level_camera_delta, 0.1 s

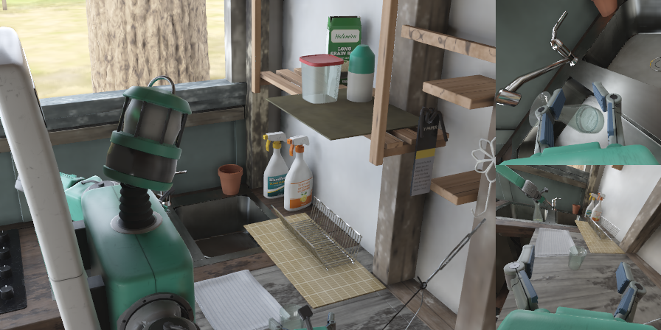R 118 838 1065, -13 18 98, 99 0 14, 116. L -309 922 1771, 0 45 89, 88 43 -21, 48. Base. Camera 1030, 0 39 92, 100 0 0

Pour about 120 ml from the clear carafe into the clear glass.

R500500500 L485512488508490488540 B500500500
